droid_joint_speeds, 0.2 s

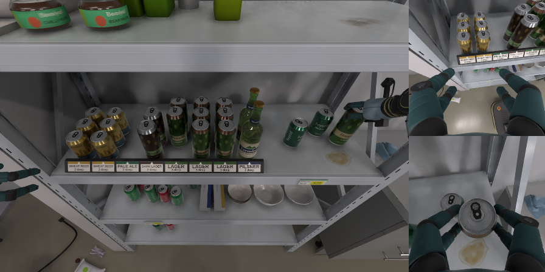R joints 40 46 -2 69 42 -69 85, 644 -550 155, 69 -12 -72, -16 -99 0, 53, tips 19 -33 130, 19 35 131, -19 35 131, -19 -34 131. L joints -20 31 63 141 72 -99 80, 351 426 208, 70 -10 -71, -14 -99 0, 76, tips 18 46 131, 19 -46 131, -19 -46 131, -19 46 131. Torso joints 934. Base. Head 0 45. Camera 135 -2 556, 70 0 -71, 0 -100 0

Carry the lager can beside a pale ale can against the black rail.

[-0.82, 0.08, 0.27, 1.22, -0.01, -0.25, 0.58, 0.66, 0.000, 0.000, 0.000, 0.000, 0.000, 0.000, 0.000, 0.000, 0.000, 0.000, 0.000, 0.000, 0.01, 0.01, 0.00, 0.00, 0.00, 0.00, 0.01, 0.32, 0.000, 0.000, 0.000, 0.000, 0.000, 0.000, 0.000, 0.000, 0.000, 0.000, 0.000, 0.000, -0.002, 0.000, 0.000, 0.00, 0.00, 0.00]
